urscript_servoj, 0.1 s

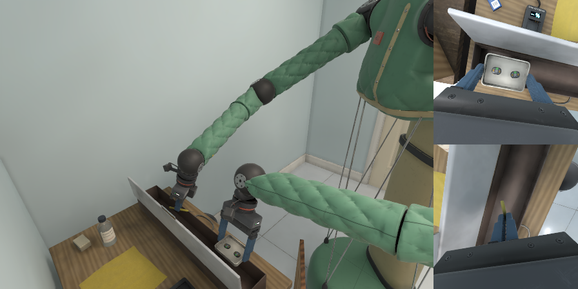R joints 60 -3 -83 55 -139 72 -101, 889 228 874, 33 -4 -94, -25 -97 -5, 4. L joints 28 57 -52 108 -145 82 91, 687 430 900, 25 25 -93, 71 -70 0, 89. Torso joints 905. Camera 674 934 1487, 7 -89 -45, -100 -5 -6
servoj([1.0395, -0.0585, -1.4505, 0.9667, -2.4234, 1.2588, -1.7558]) # right
rq_move(245) # right
servoj([0.4949, 0.9995, -0.9104, 1.8913, -2.5291, 1.4348, 1.5821]) # left
rq_move(49) # left
set_torso([0.905])

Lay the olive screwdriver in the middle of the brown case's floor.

servoj([1.0130, -0.1102, -1.4816, 0.9001, -2.4323, 1.1841, -1.8149]) # right
rq_move(254) # right
servoj([0.4953, 0.9999, -0.9101, 1.8917, -2.5282, 1.4354, 1.5819]) # left
rq_move(62) # left
